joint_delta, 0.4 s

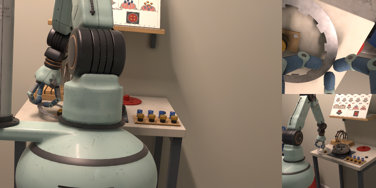R joints -17 33 117 37 21 -95, 424 198 37, 6 27 -96, 19 94 28, 18, tips 0 -21 133, 13 8 132, -13 8 132. Torso joints 311. Base. Camera -930 -11 431, 97 -11 -24, -9 -99 9

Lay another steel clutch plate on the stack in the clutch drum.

R577471548777582148485t500505497i500495498m501496499
